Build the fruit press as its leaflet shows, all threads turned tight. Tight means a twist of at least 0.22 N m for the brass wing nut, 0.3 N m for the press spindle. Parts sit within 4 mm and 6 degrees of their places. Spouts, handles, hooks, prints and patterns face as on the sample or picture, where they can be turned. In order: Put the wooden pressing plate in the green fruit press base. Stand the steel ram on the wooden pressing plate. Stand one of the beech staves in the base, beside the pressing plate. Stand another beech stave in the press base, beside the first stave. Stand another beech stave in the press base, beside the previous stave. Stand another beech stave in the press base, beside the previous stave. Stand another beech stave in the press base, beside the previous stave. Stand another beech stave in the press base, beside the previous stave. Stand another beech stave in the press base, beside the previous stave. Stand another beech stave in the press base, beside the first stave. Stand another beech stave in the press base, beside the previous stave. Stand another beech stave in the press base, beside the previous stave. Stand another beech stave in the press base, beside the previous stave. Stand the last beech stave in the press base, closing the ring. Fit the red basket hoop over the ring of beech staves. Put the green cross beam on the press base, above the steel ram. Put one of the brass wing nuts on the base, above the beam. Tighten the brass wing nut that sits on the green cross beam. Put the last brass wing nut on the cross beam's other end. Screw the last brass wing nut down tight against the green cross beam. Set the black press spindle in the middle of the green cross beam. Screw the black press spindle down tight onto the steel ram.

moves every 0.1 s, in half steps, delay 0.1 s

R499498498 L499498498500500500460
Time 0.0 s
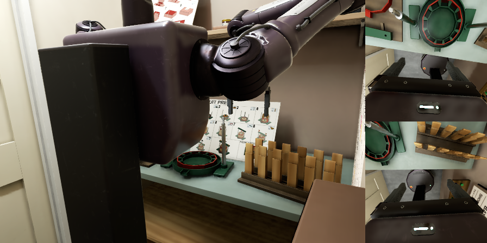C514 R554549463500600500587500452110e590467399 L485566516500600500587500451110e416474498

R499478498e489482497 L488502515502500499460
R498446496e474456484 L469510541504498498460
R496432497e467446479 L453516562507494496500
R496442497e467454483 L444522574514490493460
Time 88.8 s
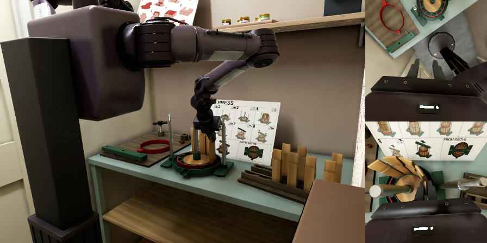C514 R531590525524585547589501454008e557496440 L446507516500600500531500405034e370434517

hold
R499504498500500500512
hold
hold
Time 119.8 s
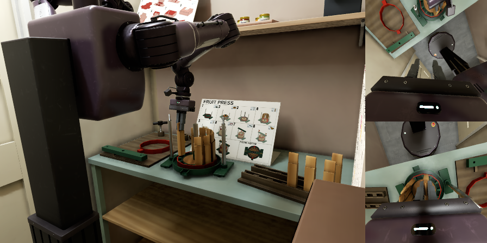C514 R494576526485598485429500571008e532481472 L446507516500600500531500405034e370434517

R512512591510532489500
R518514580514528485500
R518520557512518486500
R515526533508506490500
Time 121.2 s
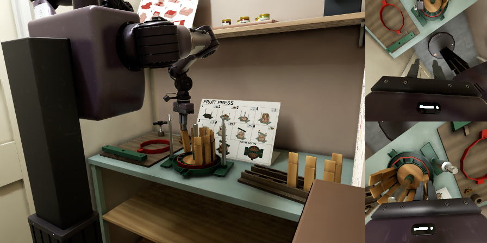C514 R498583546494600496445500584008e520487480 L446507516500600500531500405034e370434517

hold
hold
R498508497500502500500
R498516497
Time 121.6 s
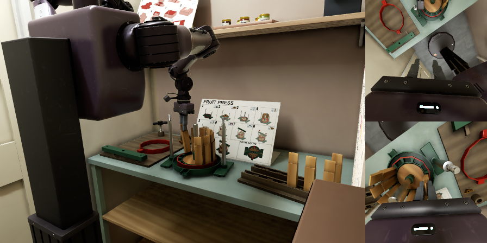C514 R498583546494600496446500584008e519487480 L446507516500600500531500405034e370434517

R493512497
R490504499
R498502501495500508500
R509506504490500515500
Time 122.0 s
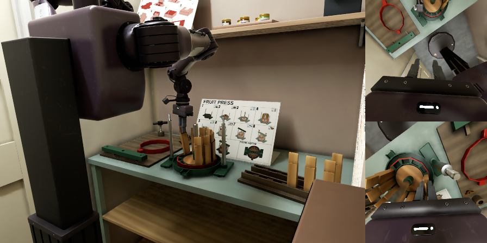C514 R497585546493600495446501584008e517489481 L446507516500600500531500405034e370434517

R516512504490500518500
R516516504492500514500
R510516501497500507500
R505516497
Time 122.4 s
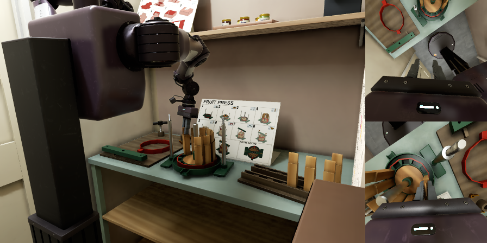C514 R500589548482598488446500584008e510495484 L446507517500600500531500405034e370434517

R504510495
hold
hold
hold
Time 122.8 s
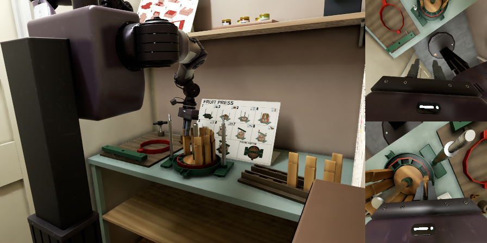C514 R500590548482598488446500584008e509496484 L446507516500600500531500405034e370434517

R502502496501500497512
hold
hold
hold
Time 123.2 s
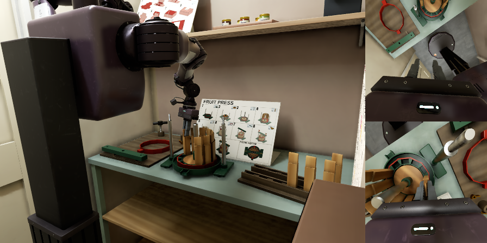C514 R500590548482598488446500584013e509496484 L446507516500600500531500405034e370434517

hold
hold
hold
hold
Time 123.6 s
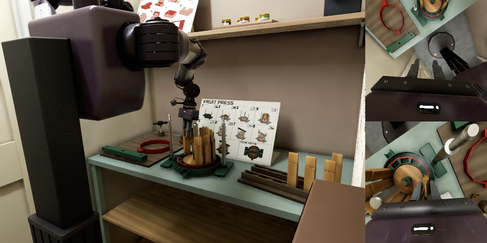C514 R500591548483598489446500584020e509496484 L446507516500600500531500405034e370434517

hold
hold
R500498493
hold
hold
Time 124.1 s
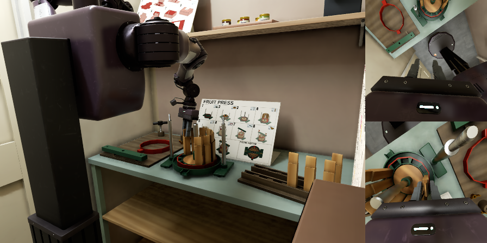C514 R500591548483598489446500584020e509496484 L446507516500600500531500405034e370434517

R500466493
R500434493
R506418487501498502500
R512416474501494502500e537436480
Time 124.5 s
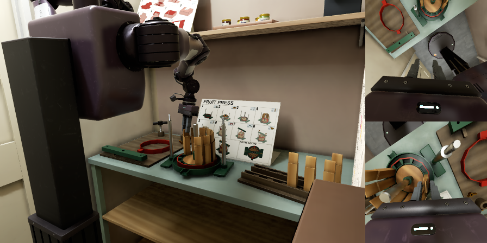C514 R500581548483598489445500584020e514488482 L446507516500600500531500405034e370434517

R530426449500482500500e553426468
R546440426498470501500e560430457
R558458414498466501500
R565474410498466501500
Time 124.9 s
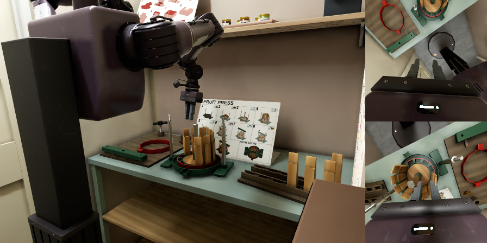C514 R508567536485598486433500574020e529473472 L446507516500600500531500405034e370435517

R568484411500466500500
R569490412500464500500
R570494414498464501500
R572498418498466501500
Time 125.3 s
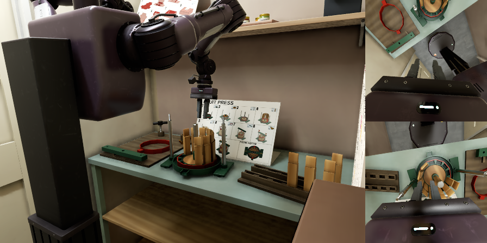C514 R523564517489598483415500553020e542466458 L447507516500600500531500405034e370435517

R576502420499466498500
R581506426499466498500
R586508433500466500500
R590512440500466500500
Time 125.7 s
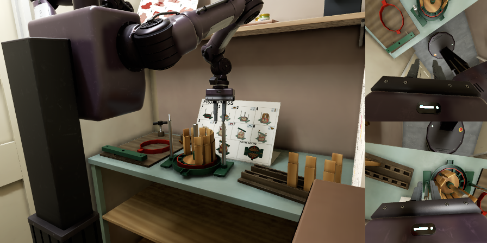C514 R540565501494598480405500530020e549463445 L447507516500600500531500405034e370435517

R592514447497466499500
R595514453496466500500
R596514454493464500500e513520490
R595516453490464499500e512528497
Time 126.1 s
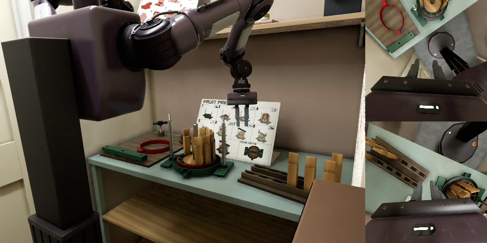C514 R562568490499597477400500504020e552465440 L447507516500600500531500405034e370435517

R594516446489466497500e507520503
R593512442489466497500e507520500
R591508438489464497500e510520497
R588508433488464496500e511520491
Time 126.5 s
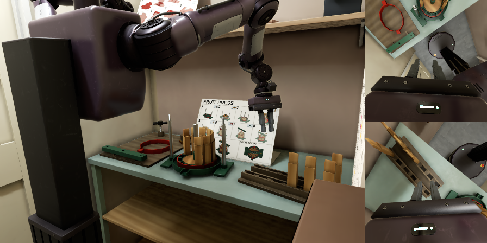C514 R583571478507595470402500478020e554469437 L447507516500600500531500405034e370435517

R586506433487466494500e513524483
R585506431487466494500e515526475
R582506430490464494500e517522469
R582506430490464494500e514520466
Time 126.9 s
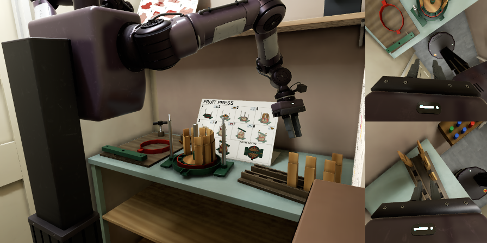C514 R603573463518592465412500453020e558473430 L447507516500600500531500405034e370435517

R581504429490466492500e515522459
R577504431490468492500e513522455
R561506443493474492500e510520462
R543506458494482494500e505516474
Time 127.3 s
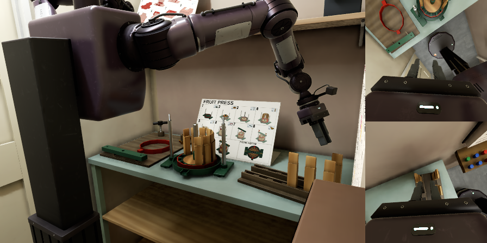C514 R621575448532588464426500433020e561477420 L447507516500600500531500405034e370435517

R522502478498490497500
hold
hold
hold
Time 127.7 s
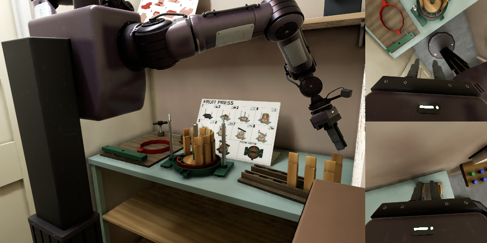C514 R625576444536587465430500428020e561478417 L447507516500600500531500405034e370435517

hold
hold
R496496500
R493496504
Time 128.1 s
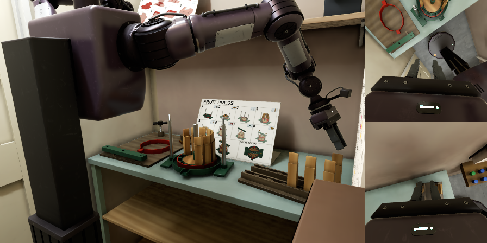C514 R625576444536587465430500428020e561478418 L447507516500600500531500405034e370434517

hold
hold
hold
R497498499
hold
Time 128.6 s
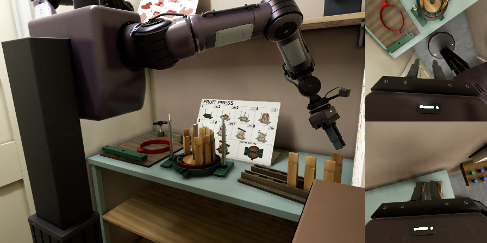C514 R625576445536587465430500428020e561478418 L447507516500600500531500405034e370434517

B506501499
B515502498
B522503497
B521503497
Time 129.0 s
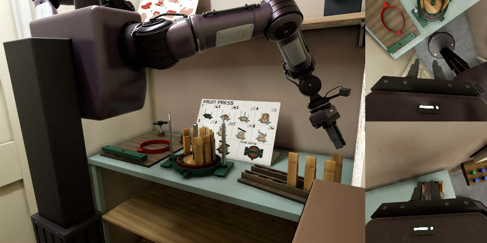C514 R627575448536587465430500429020e563478423 L449507520500600501531500405034e373434523

hold
hold
hold
hold
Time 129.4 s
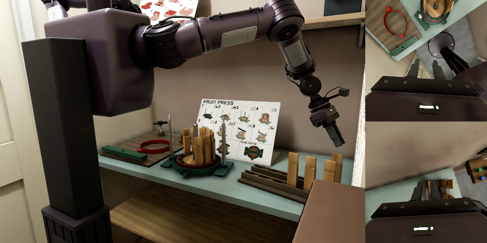C514 R628576451535587465430500429020e565478423 L451507524500600500531500405034e373435525

hold
hold
hold
hold
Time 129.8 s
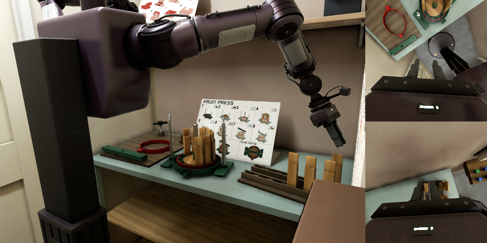C514 R628576451535587465430500429020e564478425 L451507523500600500531500405034e374434525

hold
hold
R495516496 L494498494
R497540502e503536517
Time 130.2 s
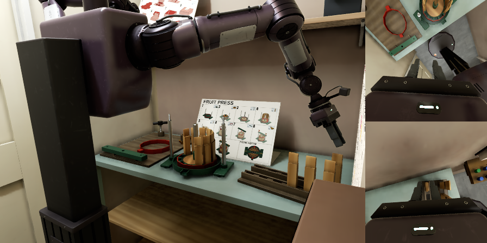C514 R628577450535587465430500429020e565479425 L451507523500600500531500405034e374434525

R497554507e505550516
R499554503e503550510
R498544501e502544508
R495530496e502532503
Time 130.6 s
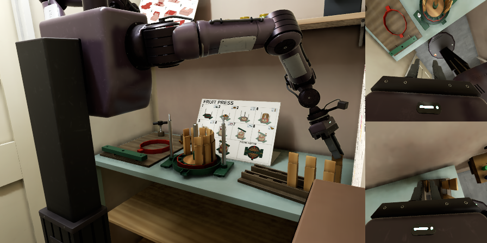C514 R628589452535587465430500429020e565489426 L451508524500600500531500405034e374434525

R493514497
hold
hold
R498496501500500500480
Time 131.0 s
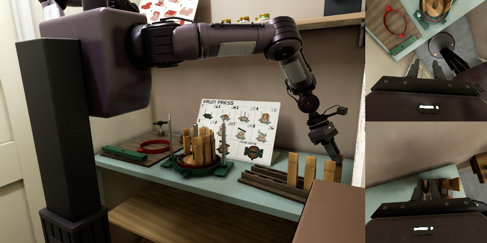C514 R628591451535587465430500429020e565491426 L451507523500600500531500405034e374435525

hold
R497498499
hold
hold
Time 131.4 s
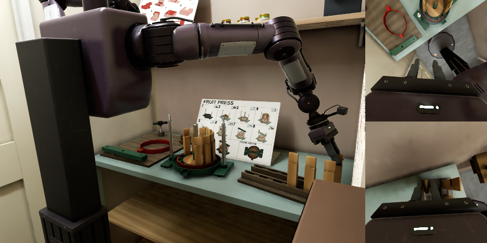C514 R628591451535587465430500429008e565491426 L451508523500600500531500405034e374435525

hold
hold
hold
R497466499
R495434499
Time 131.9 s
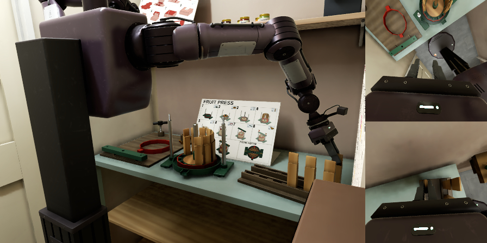C514 R628591451535587465430500429008e565489425 L451508523500600500531500405034e374435525

R488420503500498500500
R475422508499492498500
R451434523499482498500
R427450537500472500500
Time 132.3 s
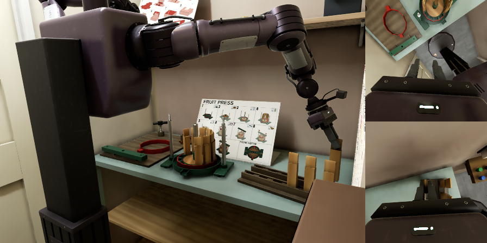C514 R625574453538587467433501426008e565482417 L451507523500600500531500405034e374435525

R414466547499466498500
R411476550500464496500
R410484548502464496500
R410486548502464496500e498488501
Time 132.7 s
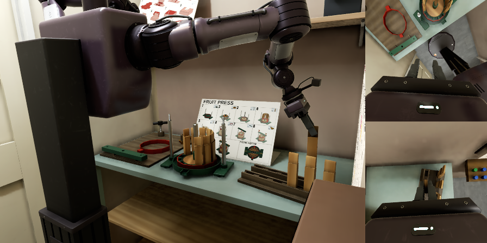C514 R606568464547586478455502411008e565480411 L451507523500600500531500405034e374434525

R410490548502466496500
R408494549502466496500
R406502545501464497500
R411510542501466497500
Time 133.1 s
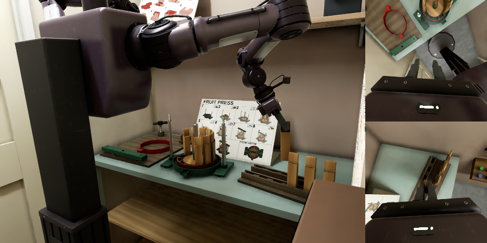C514 R587566474553584493480504402008e565478415 L451507523500600500531500405034e374434525

R431514533502476496500
R452516522502486499500
R476510510e499496522
R492502502500498500500e499494510
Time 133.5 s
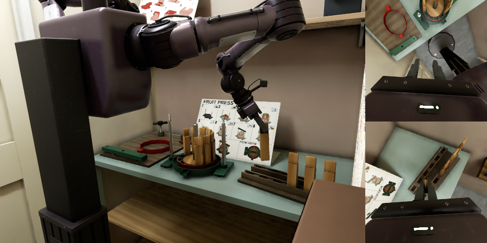C514 R574569481555583502496505400008e565478422 L451508524500600500531500405034e374434525

hold
hold
hold
R497498499
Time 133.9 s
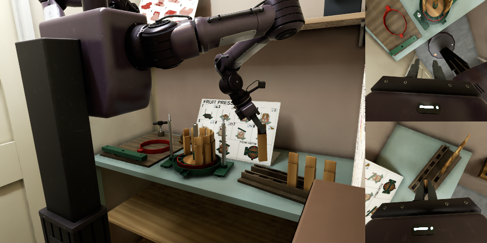C514 R574570481555583503497505400008e564478422 L451507523500600500531500405034e374434525

B501499504
B502497516
B503495532
B505492547
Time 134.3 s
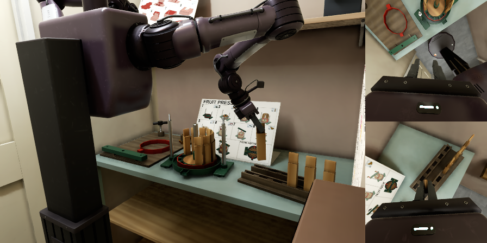C514 R573570488555583505502505400008e566478428 L448507524500600500535500406034e371434522

B506490558
B507489565
B507489567
B507489564
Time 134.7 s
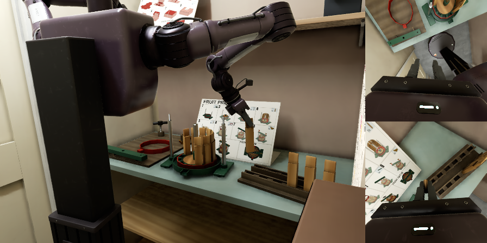C514 R566570514553583516520505402008e571478454 L437508526500600500552500415034e361434509

B506490557
B505492546
B504495532
B502498516
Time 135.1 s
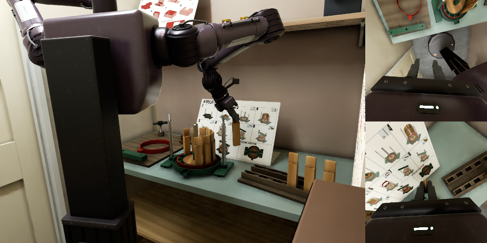C514 R557570532550583523534505406008e571478473 L428508525500600500564500423034e355435498

hold
hold
hold
hold
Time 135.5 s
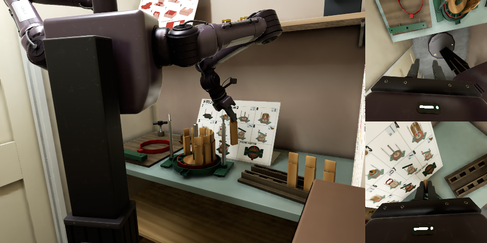C514 R556570532550583523535505407008e571478474 L427507525500600500565500424034e355435497

hold
R478472516e482468525
R459444533500496500500e458432545
R444428543500484500500e449416538
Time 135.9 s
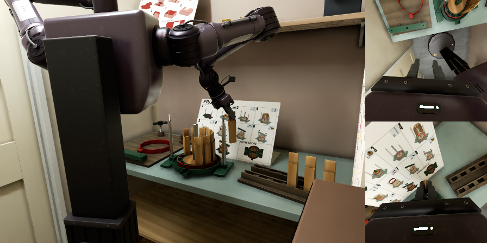C514 R553564536549583524536505407008e567470479 L428507525500600500565500424034e355434497

R436424544500472500500e460432518
R429424539500466498500e463440512
R424430534502466498500e456442515
R415442523501466496500e454448517
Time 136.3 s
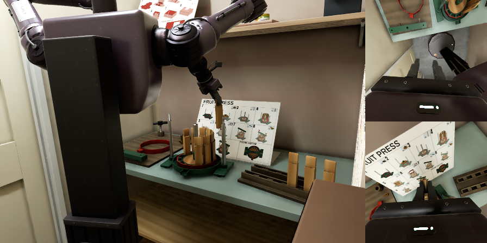C514 R537548546544583535557505418008e558456482 L427507525500600500565500424034e355434497

R405456511499466496500e444446519
R398474494501468496500e443454523
R397492477501468496500e448472528
R400512467501466496500e451488536
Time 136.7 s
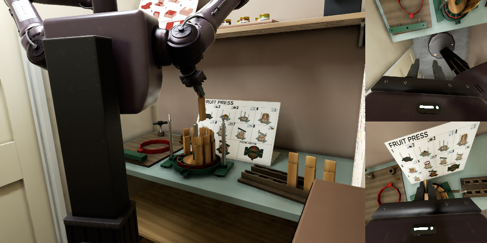C514 R516542545536581546576503435008e546446487 L427508525500600500565500424034e355434497

R407528462501468496500e446498545
R415546461502472498500e436510555
R426562467502476498500
R449580482502486498500
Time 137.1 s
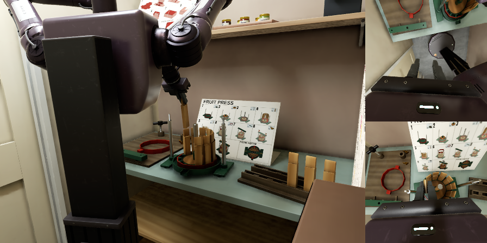C514 R497552537528580554588501453008e531448498 L427507525500600500565500424034e355434497

R471594496502496498500
R491600505502500498500
R503596508
R507578503e494566529
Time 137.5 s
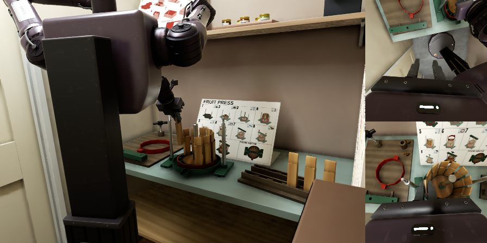C514 R493573539528579555589500454008e520463511 L426508525500600500565500424034e355434497

R506554499e503552518
R504528497
hold
hold
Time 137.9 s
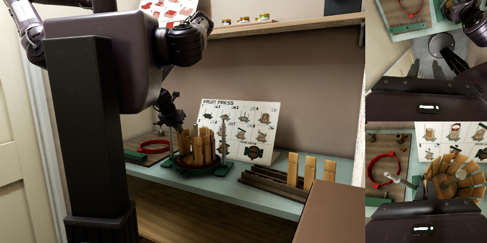C514 R494581539528579555589500455008e519470514 L427507525500600500565500424034e355435497

hold
hold
hold
R504498497
hold
